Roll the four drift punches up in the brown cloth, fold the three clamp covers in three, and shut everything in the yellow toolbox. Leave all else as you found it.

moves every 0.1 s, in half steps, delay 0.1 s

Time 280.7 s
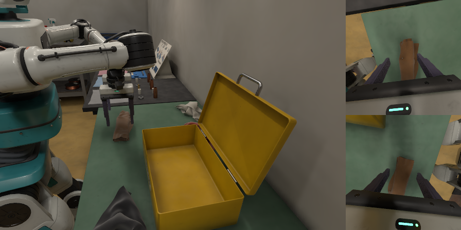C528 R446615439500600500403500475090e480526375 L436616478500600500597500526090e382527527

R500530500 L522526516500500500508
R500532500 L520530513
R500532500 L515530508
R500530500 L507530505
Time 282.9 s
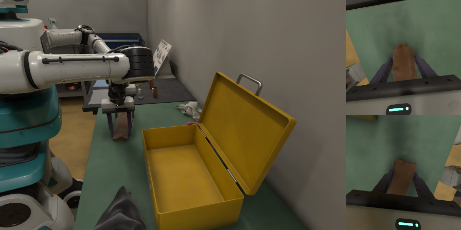C528 R445630439500600500403500475065e479534378 L440630481500600500597500525071e386534526

hold
R500504500500500500492 L498504500500500500491
L496504499
R500504500500500502493 L496504499500500500490
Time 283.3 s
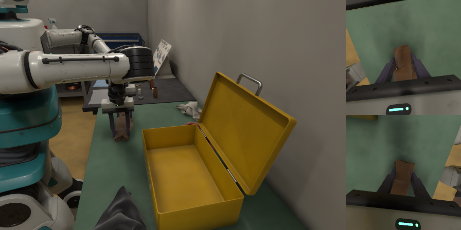C528 R445630439500600500403500475050e479534378 L439630481500600500597500525053e386534526

L494504499
R500504500500500500492 L496504499500500500492
L494504499
L498504500
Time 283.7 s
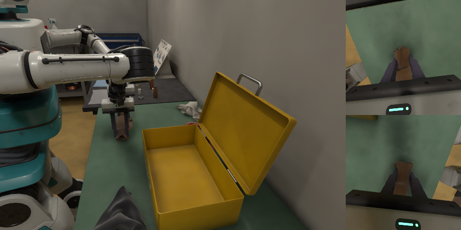C528 R445630439500600500403500475038e479534378 L438630481500600500597500525036e385534526

hold
hold
hold
R500504500500498500490 L498504500500500502490
